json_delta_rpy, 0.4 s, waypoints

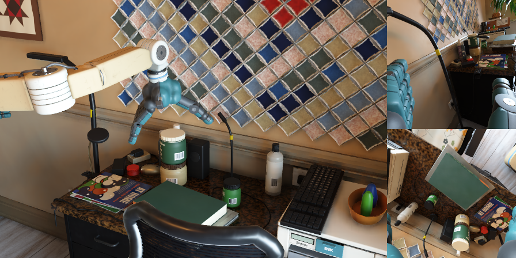R 439 -701 1189, 22 -7 -97, -45 88 -16, 156, tips 0 -123 161, 43 121 166, 14 121 166, -14 121 166, -43 121 166. L 586 352 996, 51 -85 -7, -85 -49 -21, 156, tips 0 97 180, 43 -93 183, 14 -93 183, -14 -93 183, -43 -93 183. Camera -656 -1390 1716, 81 45 -38, 48 -88 -1

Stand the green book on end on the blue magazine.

{"right": {"position": {"x": 23.5, "y": -32.3, "z": -88.9}, "rotation": {"roll": -4.1, "pitch": 2.4, "yaw": 15.7}, "thumb": {"thumb_x": 0.0, "thumb_y": -0.1, "thumb_z": -0.8}, "index": {"index_x": 0.0, "index_y": 0.5, "index_z": -0.8}, "middle": {"middle_x": 0.0, "middle_y": 0.5, "middle_z": -0.8}, "ring": {"ring_x": 0.0, "ring_y": 0.5, "ring_z": -0.8}, "little": {"little_x": 0.0, "little_y": 0.5, "little_z": -0.8}}, "left": {"position": {"x": 0.4, "y": 0.0, "z": -0.3}, "rotation": {"roll": -0.1, "pitch": -0.1, "yaw": 0.0}}}
